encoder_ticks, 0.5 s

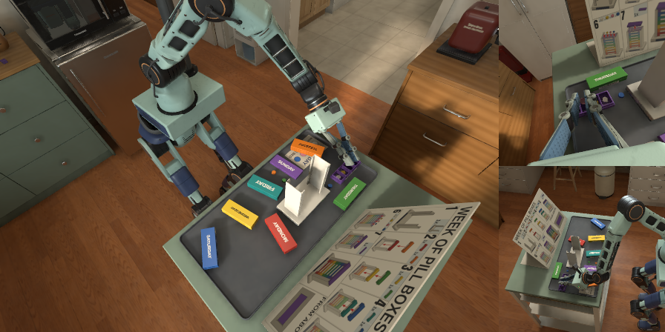R joints -7 42 32 115 -118 51 -43, 617 203 58, 78 -12 -61, -15 -99 0, 13. Torso joints 326. Camera 751 -319 717, -44 37 -82, 73 68 -9
1972,2529,2408,3358,710,2629,1559,13,326

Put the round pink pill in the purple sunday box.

1971,2539,2405,3358,696,2630,1569,8,325
